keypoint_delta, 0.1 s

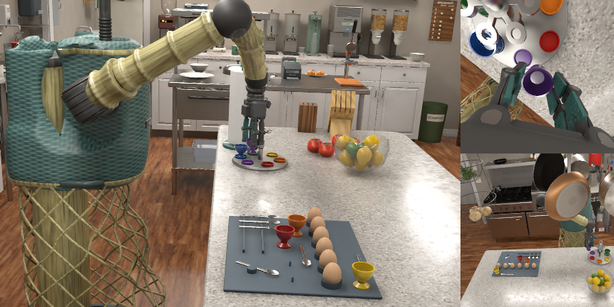R 106 540 2077, -1 100 0, 50 0 -87, 48. Base. Camera 665, 1 28 96, 100 -4 0

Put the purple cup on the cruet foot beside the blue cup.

R488508534502499492498499510 B500500500
